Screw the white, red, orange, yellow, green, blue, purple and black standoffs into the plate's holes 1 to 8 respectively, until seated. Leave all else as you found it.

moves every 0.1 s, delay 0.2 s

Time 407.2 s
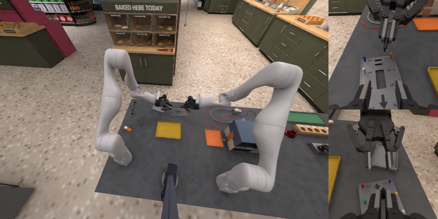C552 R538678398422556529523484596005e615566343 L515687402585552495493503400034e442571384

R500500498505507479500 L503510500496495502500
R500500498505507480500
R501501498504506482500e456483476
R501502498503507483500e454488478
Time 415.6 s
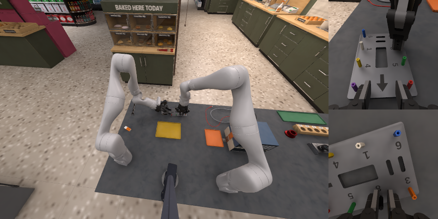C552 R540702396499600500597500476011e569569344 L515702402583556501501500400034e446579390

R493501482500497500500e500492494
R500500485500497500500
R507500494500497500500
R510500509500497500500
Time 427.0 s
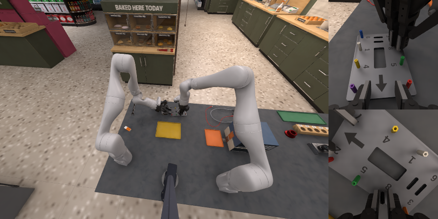C552 R540701395500600500573500568011e580572349 L515702402583556501501500400034e446579390

hold
hold
hold
hold
hold
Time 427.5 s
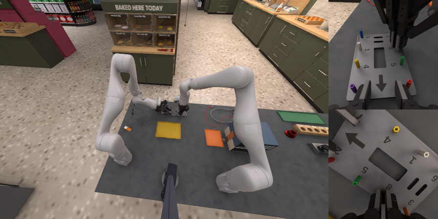C552 R539701395500600500573500568004e579572349 L515702402583556501501500400034e446579390

hold
R501500501500509500500
R501500501500519500500
R501500501500522499500
R500500500501522499500
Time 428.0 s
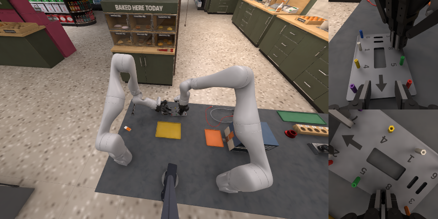C552 R539701395499600499582501557004e579571349 L515702402583556501501500400034e446579390

R501500500501522499500
R501500501500521500500
R501500501500513500500
hold
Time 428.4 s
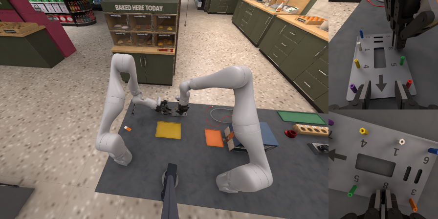C552 R539701395500600500595500531004e575570347 L515702402583556501501500400034e446579390

hold
R501500501500509499500
R501500501500519499500
R501500501500522500500
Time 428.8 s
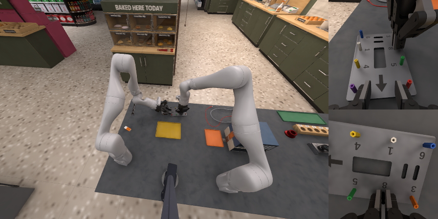C552 R539701395500600500598500521004e574570346 L515702402583556501501500400034e446579390

R501500501500522500500
R501500501500523499500
R501500500500523499500
R501500500501523500500
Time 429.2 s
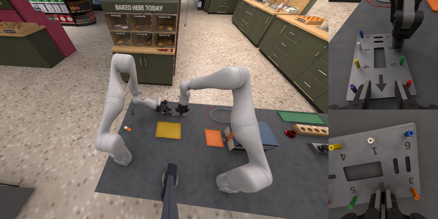C552 R539701395499600499599500487004e571570345 L515702402583556501501500400034e446579390

R501500500500522499500
R501500501500522499500
R501500501500523499500e494500498
R501500500500523500500e495500498
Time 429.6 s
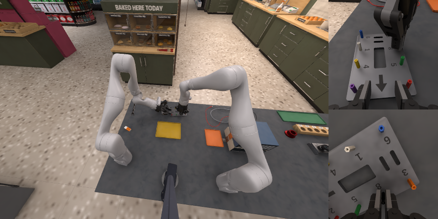C552 R539701395500600500589500454004e567569343 L515702402583556501501500400034e446579390

R501500500500521500500
R500500500500513500500
hold
hold
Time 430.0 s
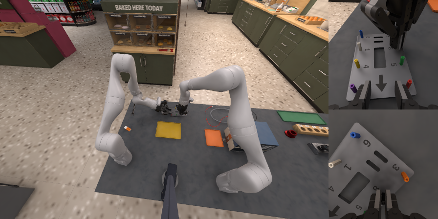C552 R540701395500600500570500429005e564569342 L515702402583556501501500400034e446579390

R500500500500500499510
R500500500500500500508
hold
hold
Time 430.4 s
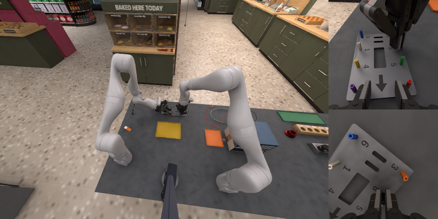C552 R539701395500600500569500428006e563569342 L515702402583556501501500400034e446579390

hold
R500496499 L497511498
R500492500500499499500 L497508499
R502486501503495499500 L498500499
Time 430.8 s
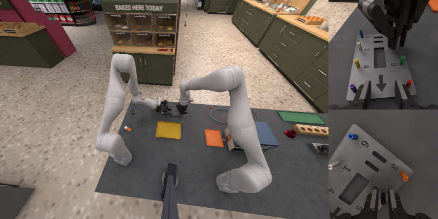C552 R540701395500600500569500428014e564569342 L515702402583556501501500400034e446579390

R504484500506489499540 L498490500500499503500
R507484500510481497540 L497477497501497501500
R509487500513474495540 L496469494503495500540
R512489500515470494540 L491473490503490499540
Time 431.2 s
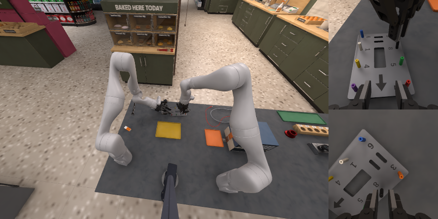C552 R541694395502600509580504441022e565562335 L514697401582557503503501400034e446573386

R513490500515469494540 L488477488502487498540
R511491500514469495524 L483486486500485499540
R511491500514470496500 L482492487499484500522
R512493499513471496500 L483498489497487501500
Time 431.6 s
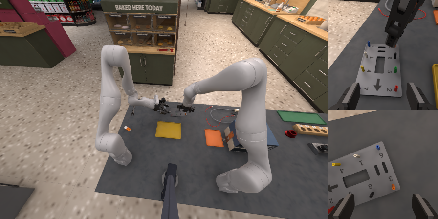C552 R546690396501596529598505479084e567555328 L510687397581556517519503402074e443565379

R511494499512472497500 L487501493497491501500
R510496499511473499500 L493502497
R511497499510473500500 L499501499500498500500
R511497499509474502500
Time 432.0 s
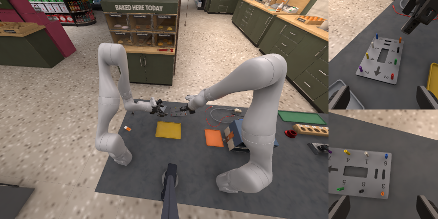C552 R551687396489589545597500524085e573549322 L504686393576558529535500406085e442562376

R510497499509476503500e543503512
R510500498508479504500e543506513
R508502498506481505500e550510515
R509501500505484506500e552512513 L500500500
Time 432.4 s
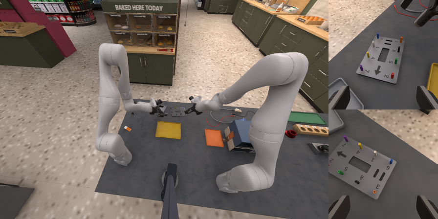C552 R555686395469582549581495559085e588548325 L504687393576558530536500407085e443562376

R508501499504486506500e548513511
R508501500503487506500e544514509
R508501500502488507500e540516509
R509502500503488508500e532517511
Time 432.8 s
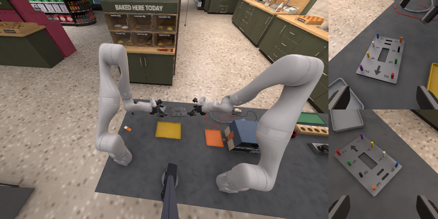C552 R558686394452575546565495576085e607552330 L504687393576558530536500407085e443562376

R509503499503487509500e528519512
R510503500503487510500
R510503500503487510500
R509503499502489509500
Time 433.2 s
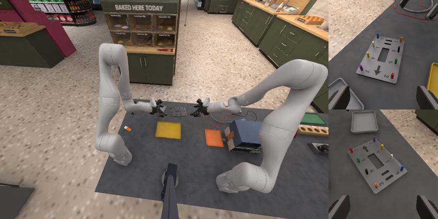C552 R561686393435566538549498587085e621559334 L504687393576558530536500407085e443562376

R507502500501492506500
R504501501501496504500
hold
hold
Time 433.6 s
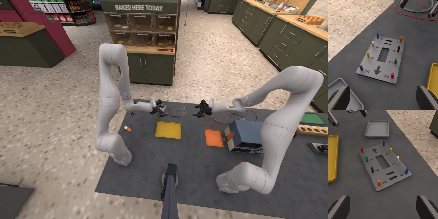C552 R565686393423557529536500593085e631568339 L504687393576558530536500407085e443562376

hold
R501501500
hold
hold
hold
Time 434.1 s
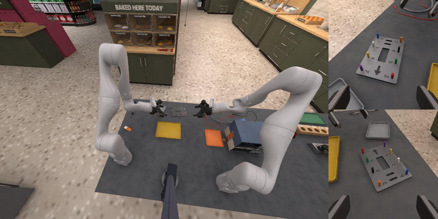C552 R565687393423556529535500594085e633569339 L504687393576558530536500407085e443562376

hold
hold
hold
hold
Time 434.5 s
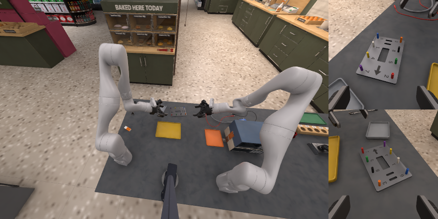C552 R565687393423556529535500594085e633569339 L504687393576558530536500407085e443562376

hold
hold
hold
hold
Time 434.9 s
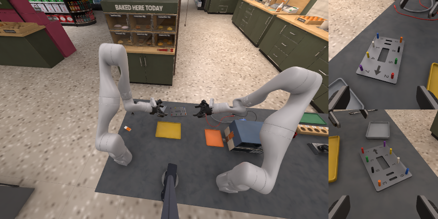C552 R565687393423556529535500594085e633569339 L504687393576558530536500407085e443562376

done
